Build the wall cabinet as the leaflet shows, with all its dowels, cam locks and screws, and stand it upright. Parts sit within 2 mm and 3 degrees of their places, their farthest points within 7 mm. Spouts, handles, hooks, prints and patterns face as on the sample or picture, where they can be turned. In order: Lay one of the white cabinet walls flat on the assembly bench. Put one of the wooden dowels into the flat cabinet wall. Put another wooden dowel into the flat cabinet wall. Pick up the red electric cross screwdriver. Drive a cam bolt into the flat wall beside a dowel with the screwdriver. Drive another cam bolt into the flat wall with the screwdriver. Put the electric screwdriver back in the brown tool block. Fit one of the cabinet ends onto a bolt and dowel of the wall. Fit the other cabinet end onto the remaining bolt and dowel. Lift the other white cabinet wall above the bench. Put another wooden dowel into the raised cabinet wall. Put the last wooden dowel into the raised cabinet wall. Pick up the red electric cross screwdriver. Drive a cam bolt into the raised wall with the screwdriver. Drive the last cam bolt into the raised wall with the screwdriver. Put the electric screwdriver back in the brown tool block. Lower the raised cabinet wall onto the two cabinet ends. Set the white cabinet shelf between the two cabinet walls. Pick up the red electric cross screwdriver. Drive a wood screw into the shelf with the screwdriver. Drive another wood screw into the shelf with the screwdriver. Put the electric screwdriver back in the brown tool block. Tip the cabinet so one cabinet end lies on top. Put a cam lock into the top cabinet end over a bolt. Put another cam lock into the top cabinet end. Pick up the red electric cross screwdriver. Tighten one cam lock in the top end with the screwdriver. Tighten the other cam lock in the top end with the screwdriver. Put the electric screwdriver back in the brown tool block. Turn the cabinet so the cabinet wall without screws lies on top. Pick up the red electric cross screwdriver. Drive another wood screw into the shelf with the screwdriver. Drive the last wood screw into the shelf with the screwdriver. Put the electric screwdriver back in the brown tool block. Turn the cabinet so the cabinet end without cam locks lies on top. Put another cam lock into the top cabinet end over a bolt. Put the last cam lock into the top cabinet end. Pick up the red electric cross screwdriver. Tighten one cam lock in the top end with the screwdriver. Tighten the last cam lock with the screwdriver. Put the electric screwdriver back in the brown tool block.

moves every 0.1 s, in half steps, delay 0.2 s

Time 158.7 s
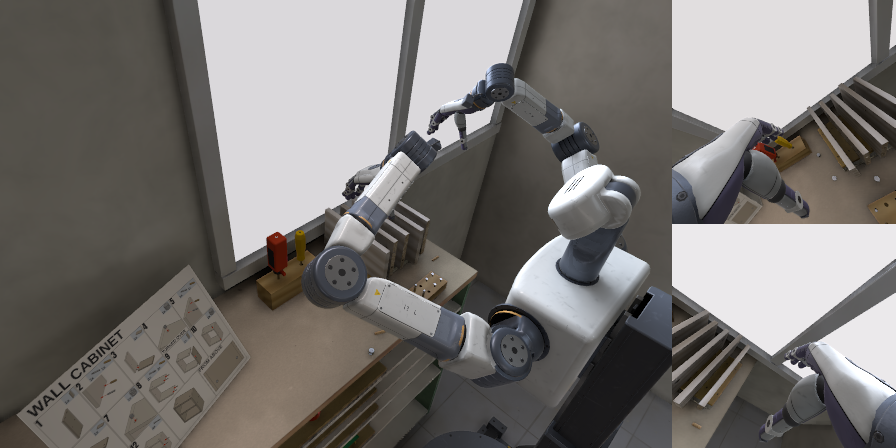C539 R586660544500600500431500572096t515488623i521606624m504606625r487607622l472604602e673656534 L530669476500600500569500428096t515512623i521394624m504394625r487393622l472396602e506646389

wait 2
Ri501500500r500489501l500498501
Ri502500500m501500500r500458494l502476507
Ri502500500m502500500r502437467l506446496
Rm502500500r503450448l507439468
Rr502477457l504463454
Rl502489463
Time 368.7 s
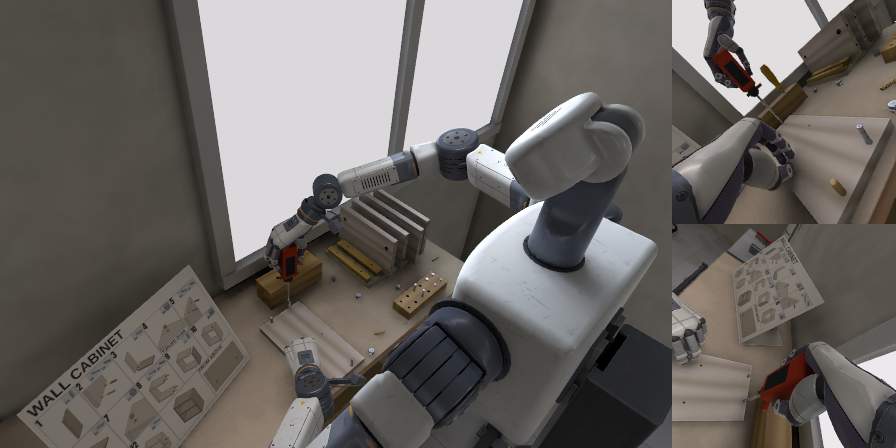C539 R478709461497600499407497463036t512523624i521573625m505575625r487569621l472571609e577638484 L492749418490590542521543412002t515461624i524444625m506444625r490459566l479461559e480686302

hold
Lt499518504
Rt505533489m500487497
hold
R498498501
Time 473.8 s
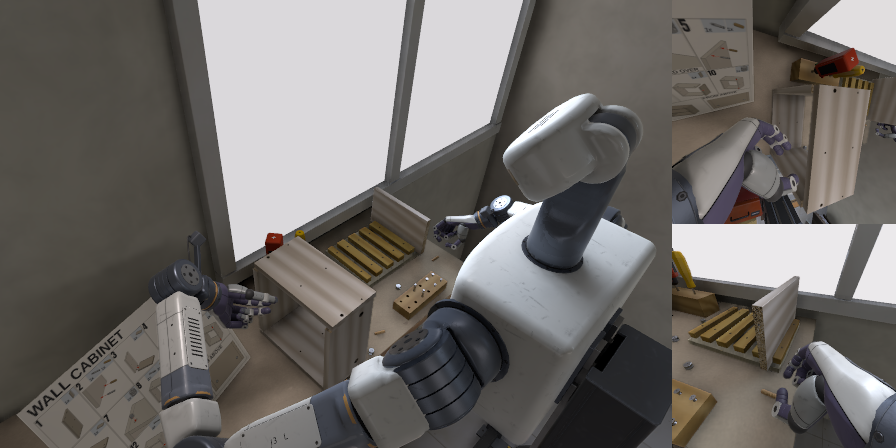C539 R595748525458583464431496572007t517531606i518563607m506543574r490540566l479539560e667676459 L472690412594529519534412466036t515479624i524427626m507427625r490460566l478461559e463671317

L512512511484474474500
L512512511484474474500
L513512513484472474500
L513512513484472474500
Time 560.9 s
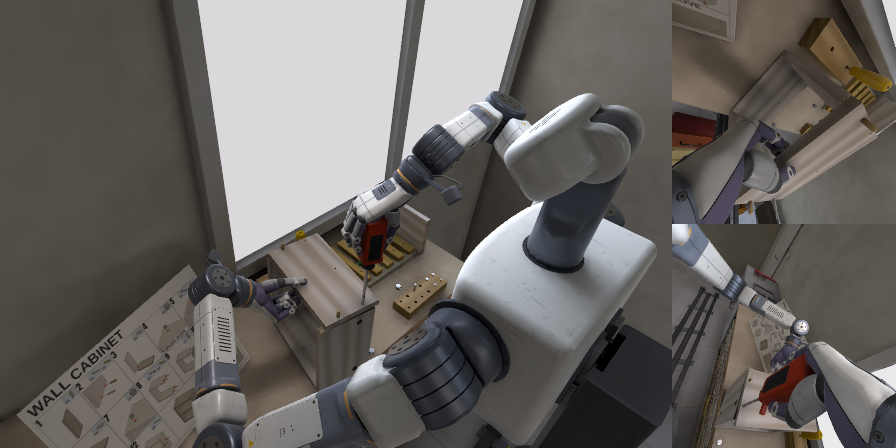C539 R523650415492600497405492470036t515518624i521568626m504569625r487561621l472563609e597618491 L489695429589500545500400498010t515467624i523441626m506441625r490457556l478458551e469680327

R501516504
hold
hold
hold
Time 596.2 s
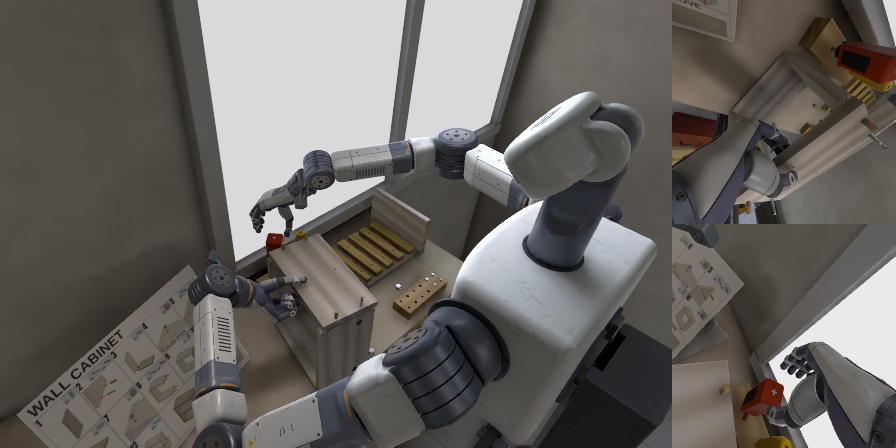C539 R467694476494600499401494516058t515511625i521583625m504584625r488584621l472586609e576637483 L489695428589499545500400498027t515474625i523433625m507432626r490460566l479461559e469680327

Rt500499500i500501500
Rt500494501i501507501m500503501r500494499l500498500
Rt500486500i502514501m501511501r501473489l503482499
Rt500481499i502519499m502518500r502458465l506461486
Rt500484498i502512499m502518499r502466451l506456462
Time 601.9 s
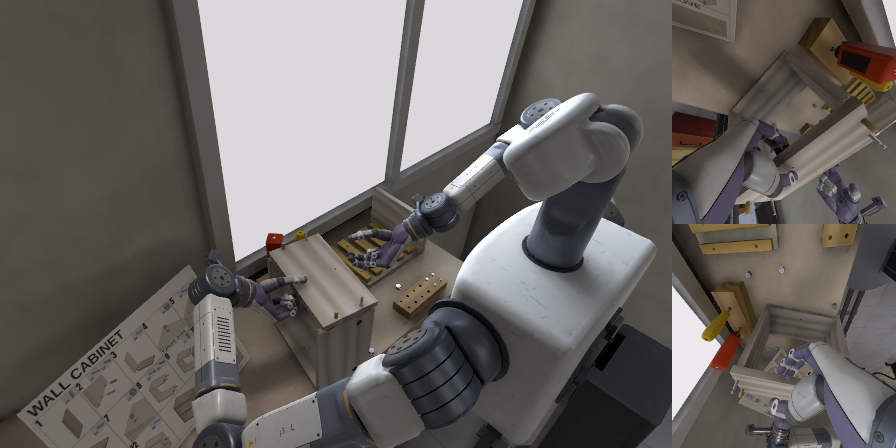C539 R519689454400498490500599485035t515521625i524572625m506572625r490541566l479540560e628622493 L489695429589499545500400498027t515474625i523433625m507432626r490460566l479461559e469680327

R506522466520482502500
R503512482
R501502494503496500500
hold
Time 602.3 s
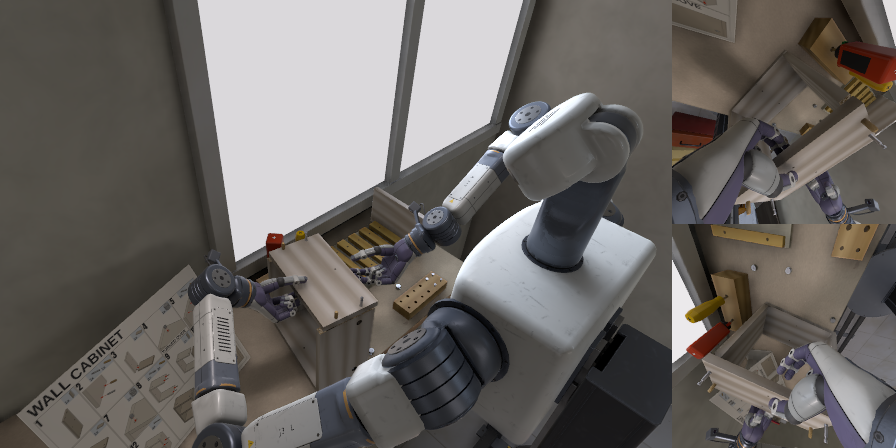C539 R520694445403500476500600501035t515521625i524572625m506572625r490541566l479540560e623625494 L489695429589499545500400498027t515474625i523433625m507432626r490460566l479461559e469680327

hold
R475500495t500507500i500496500m500495500
R454500489
R449500488i500496500m500495500
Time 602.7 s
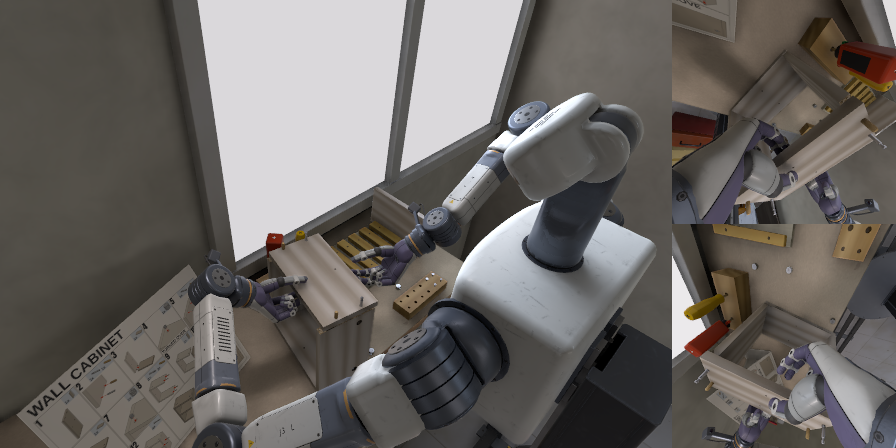C539 R520694445403500475500600501035t515521625i524572625m506572625r490541566l479540560e622625494 L489695429589499545500400498027t515474625i523433625m507432626r490460566l479461559e469680327

R460500489499502498500t500504499i499499500m500499500
R474500493t500512497i499495499m500495498r500500498l500500498
R483500496t500503499i500499500m500499500r500499500l500499500
R492500499t500507498i500496499m500496499r500500498l500500498
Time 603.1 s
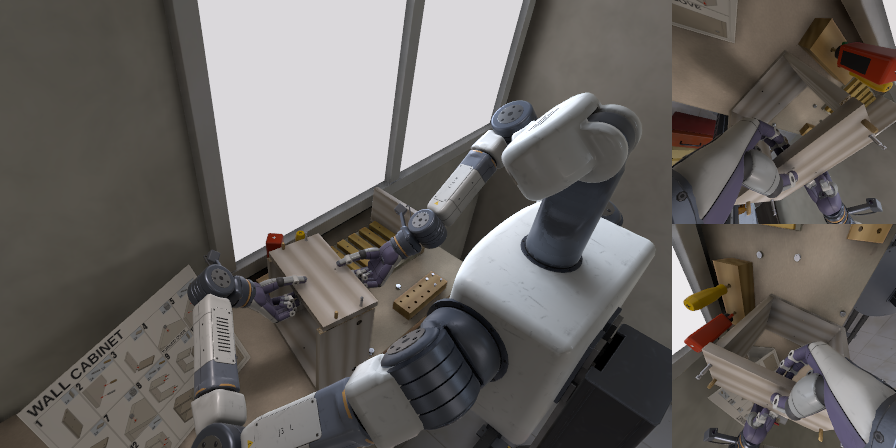C539 R511694443403501475500600501023t516529624i524567625m506566625r490541566l479540560e612625494 L488695429589499545500400498027t515474625i523433625m507432626r490460566l479461559e469680327

R496500498t500493501i500501501m500502501r500500501l500500501
Rt500492502r500500502
hold
Rt500498500
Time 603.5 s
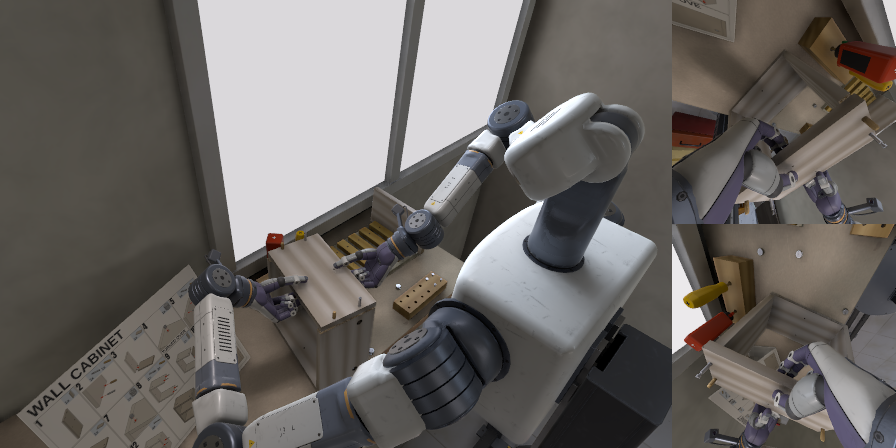C539 R510694442403501475500600501018t515531623i523565625m506564625r490540565l478539559e609624494 L489695429589499545500400498027t515474625i523433625m507432626r490460566l479461559e469680327

R500500500t500507500i500494500m500496500 Lt500494500i500505500m500506500
Rr500500499
Ri500494500m500495500 L500502500t500494500i500505500m500506500
Rt500506499i500499499m500495500 Lt500495500i500505500m500506500
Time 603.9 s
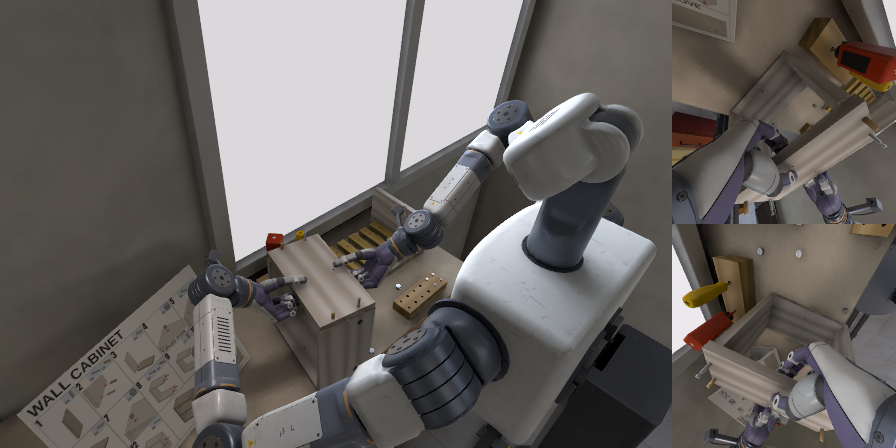C539 R510694442403501475500600501019t515530625i523563626m506564625r490540567l478539560e609624494 L489695429589499545500400498021t515471625i523435625m507435626r490460566l479461559e469680327

Rt500502499i500498499m501500500 Lt500499500i500505500m500506500
Rt501511497i499493498m500496498r500500499l501500499 Li500505500m500506499
Rt502520493i498488497m500492496r500500497l501500497 Lt500496499i500501500m500502499
Rt503526489i498486495m499488494 Lt501485496i499504498m499505497r500500499l500500499
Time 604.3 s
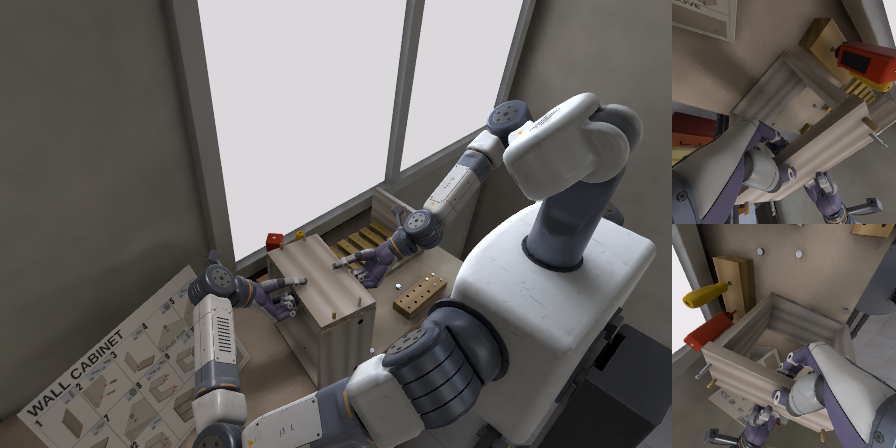C539 R510695442403501475500600501014t515533625i524562625m506562626r490540566l478539560e609624494 L489695429589499545500400498013t515470625i524441626m507441626r490460566l479461559e469680327

Rr500500497l501500497 Lt502476492i499508497m499509495r500500497l500500497
Rt502525490i498485495r500500497l500500498 Lt503471488i498512495m499513493l501500497
Rt502524490l500500498 Lt503472489r500500497
Rr500500497l500500498 Lr500500497l501499498
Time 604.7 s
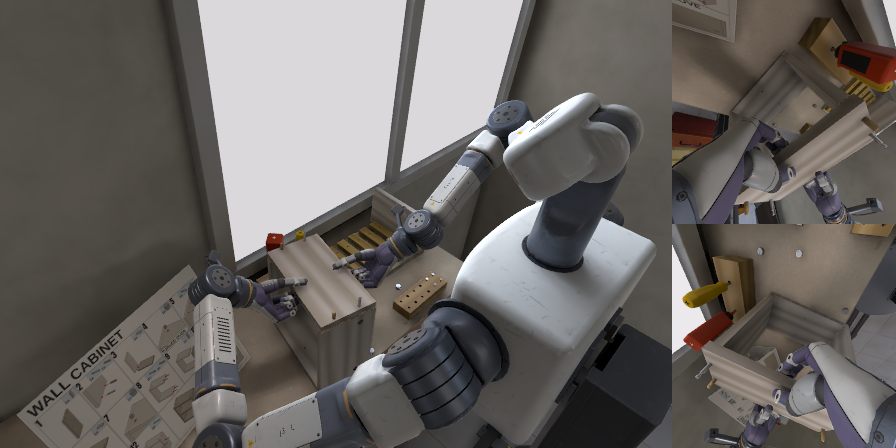C539 R510694442403501475500600501010t515535624i524560626m506561625r490540562l479539556e609624494 L489695429589499545500400498011t515468625i524442625m506442626r490460564l478461557e469680327

Ll500500498
Rr500501497l500501498 Lr500500497l500500498
Lr500500497l500500498
hold
Rr499501499l500501498 Lr500499497l500499498
hold
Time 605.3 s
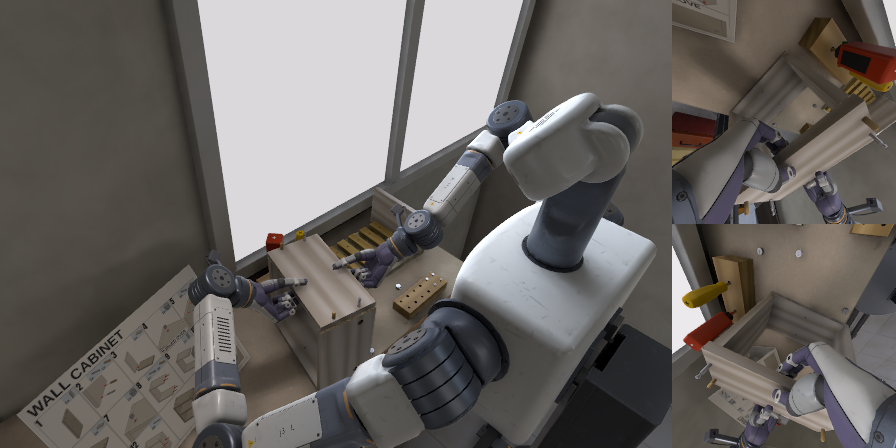C539 R510695442403501476501600501010t515535624i524560626m506561625r491540558l479540553e609624494 L489695429589499545500400498010t515467625i523442625m507442625r490460560l479460554e469680327

hold
R500494500r500501499l500501499 L500496500r499499499l500499499
R500470500505500503500 L500472500505500503500
R500444500512498508500 L500446500511500507500
R502434499522498513500 L499432498522500513500r500498499
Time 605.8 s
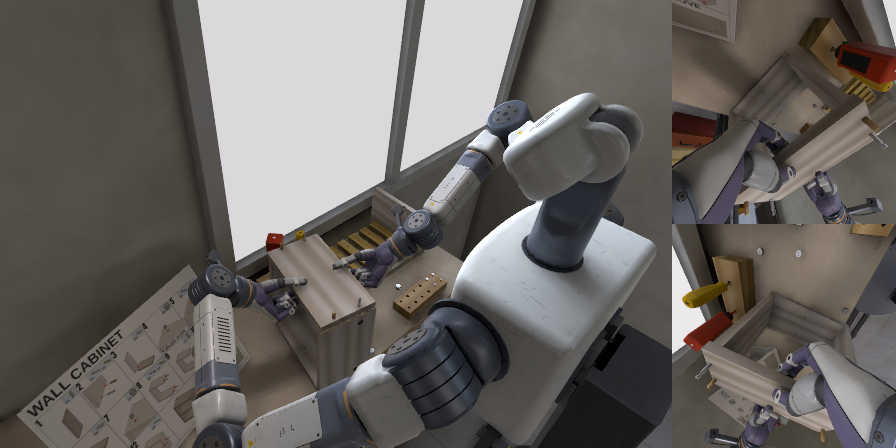C539 R510694442403501476501600501010t515535624i524560626m506561625r490541557l478542551e609624494 L489695429589499545500400498010t515467625i523442625m507442625r490459557l478459552e469680327

R503438497529500520500 L500434497531500518500
R500440497535500523500 L499438498536500522500
R499444498536500525500 L497442500536500522500
R500452500535500523500e510516502 L497452500536500522500
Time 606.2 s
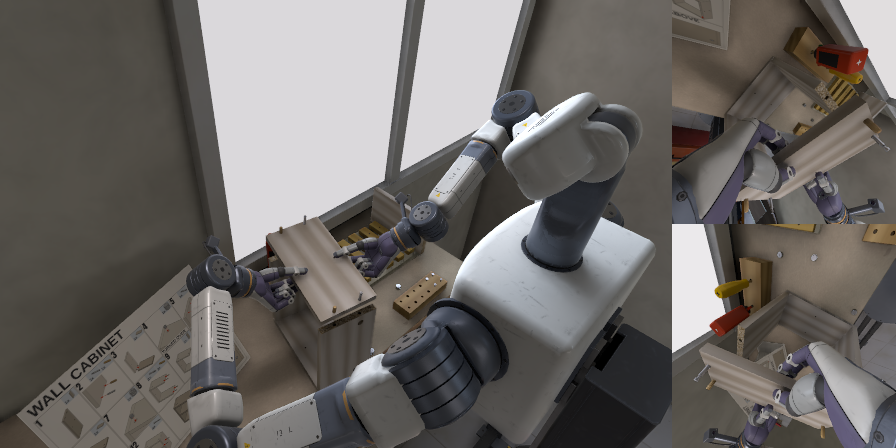C539 R510683442403496475493599514010t515535624i524560626m506561625r490542556l478542551e610618493 L489684429589501545508401486010t514467624i524442625m507441626r490457556l478458551e467678324

R500466500535500523500t504524490r500501500 L500462500535500523500
R500480500535500523500 L500476500535500523500
R500490500536500525500e497548503 L500488500536500522500
R499498498536500525500e504562502 L499496498536500522500e513508484
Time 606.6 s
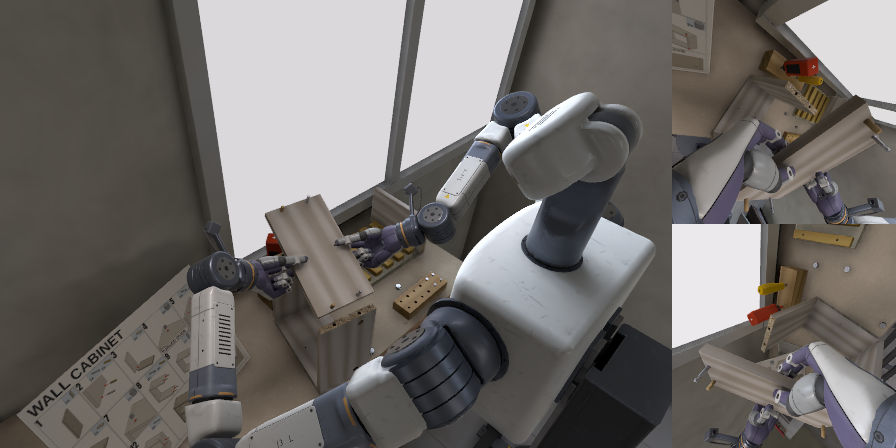C539 R509674442405488473478590537010t515535624i524560626m506561625r490542556l478542551e611620494 L488675429589504545523410462010t514467624i524442625m507441626r490457556l478458551e468678320

R500500500535500523500 L499498498536500522500
R500500500535500523500 L500498500536500522500t505473489m498514493
R500498500536500522500e500546497 L500496500536500522500
R500500500535500523500e507554496 L499496498536500522500
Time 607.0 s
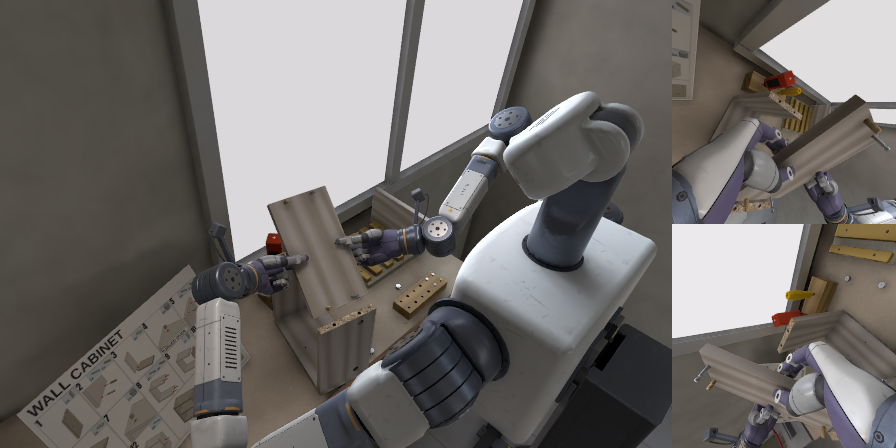C539 R509672442407480469465574557010t515535624i524560626m506561625r490543556l478542551e611629494 L488673429588507546536427442010t514467624i523442625m507441626r490457556l478458551e471680314

R500498500535500523500 L502496499536500522500
R500498500535500523500 L502498499535500520500
R500498500536500522500 L500498500534500522500
R498498501535500523500e508540494 L499498498535500523500
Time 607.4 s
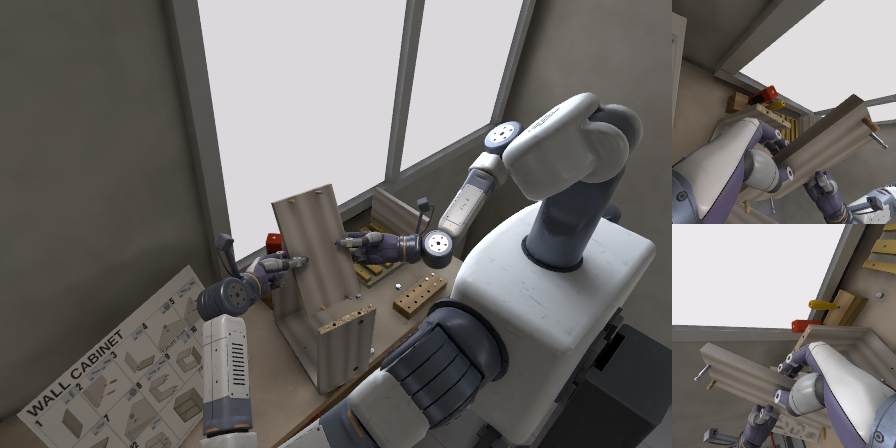C539 R509672442411474463455552572010t515535624i524560626m506561625r490543556l478542551e611638493 L488673429587508548545449427010t514467624i523442625m505442626r490457556l478458551e476685311

R498498501535500523500 L499496498536500522500
R501498502535500523500 L502496499536500522500
R500496500536500522500t504525490i497485494 L502496499536500522500
R498498501536500522500 L499496498536500522500
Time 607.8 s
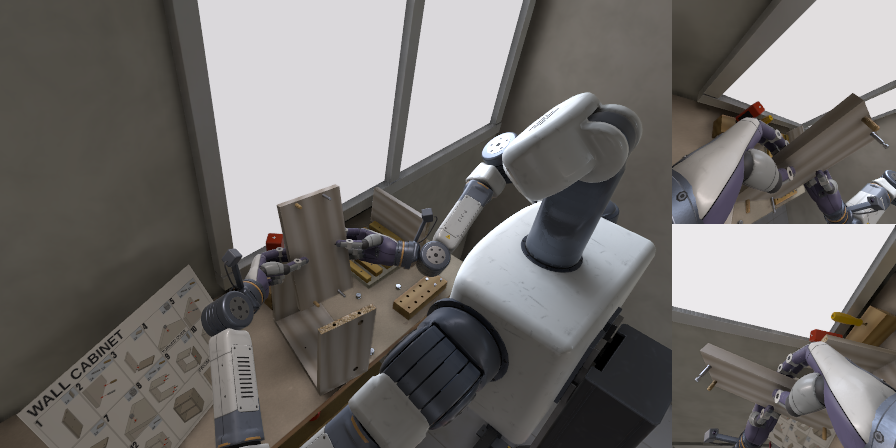C539 R509671442415471456449526582010t515535624i524560626m506561625r490543556l478542551e611645492 L488672429586510550551476418010t514467624i523442625m505442626r490457556l478458551e482690309

R497498500536500525500 L499496498535500520500
R498498501535500523500 L500496500534500522500
R500496500535500523500 L500496500535500523500
R500496500536500522500 L502498499536500522500
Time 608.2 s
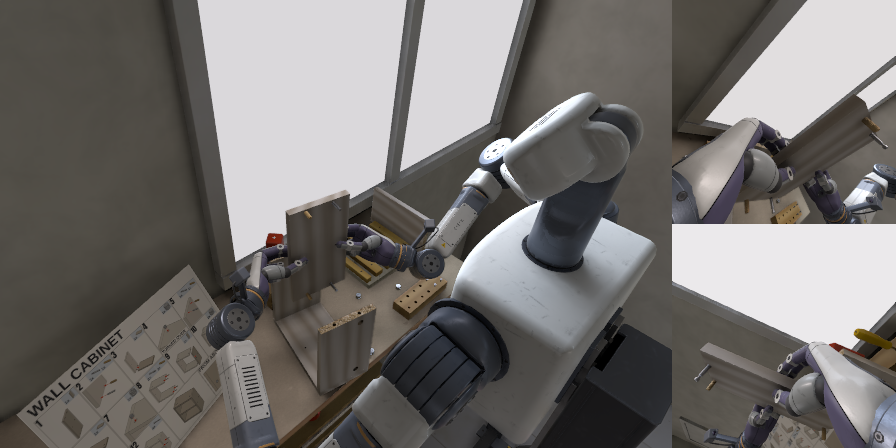C539 R509671442420470449447497585010t515535624i524560626m506560625r490543556l478542551e610648491 L487672429584509553553504415010t514467624i523442625m505442626r490457556l478458551e490697311

R500496500536500522500e501518494 L502496499536500522500
R498496501535500523500 L502496499536500522500
R500496503535500523500 L500496500535500523500
R498496501535500523500 L500498500535500523500
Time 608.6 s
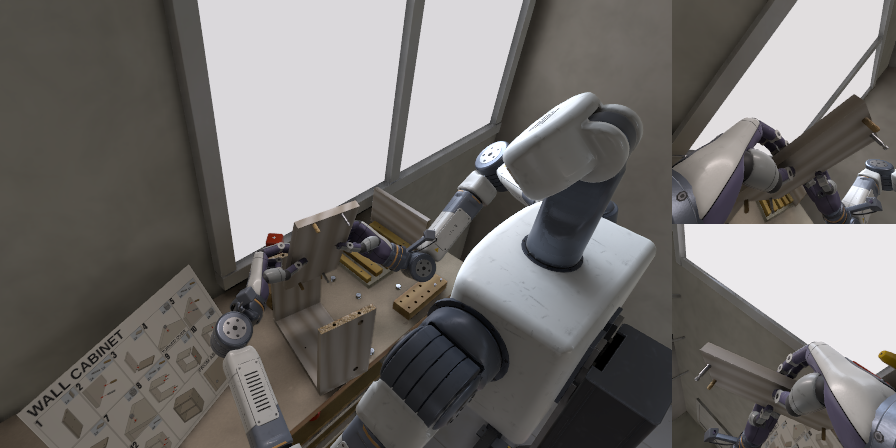C539 R509670441424471441450468580010t515535624i524559626m506560624r490543556l478542551e608650491 L487671429583509555550532420010t514467624i523442625m505442626r490457556l478458551e499703316

R498496501536500522500 L499496498536500522500
R498496501536500522500 L499496498536500522500i498513495
R500494500535500523500 L502496499535502523500
R500494500535500523500e482492500 L502496499535502523500
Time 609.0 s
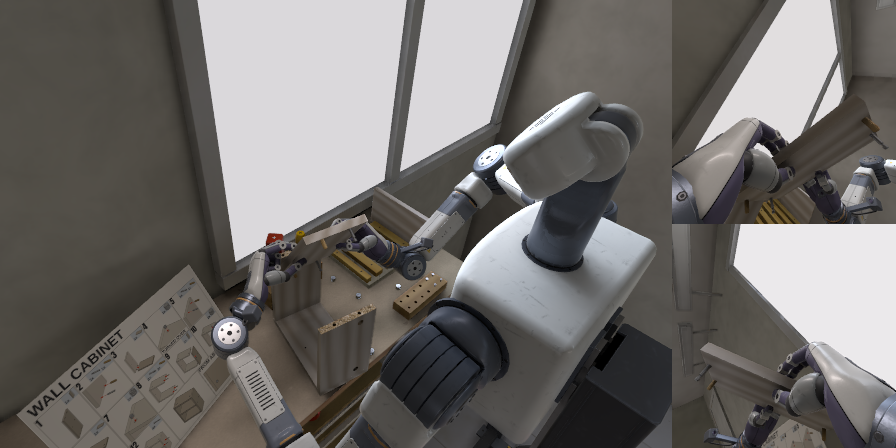C539 R509670441429475435456443570010t515534624i524559626m506560624r490543556l478542551e607651490 L487670429581508558544558431010t514467625i523442625m505442625r490457556l478458551e506707324

R500494500535500523500 L502496499535500523500e501502533
R497496500536500522500 L499496498536500522500e492498525
R497496500535500523500 L499498498536500522500
R499504498535500523500e495506497 L499506498536500522500e484492521
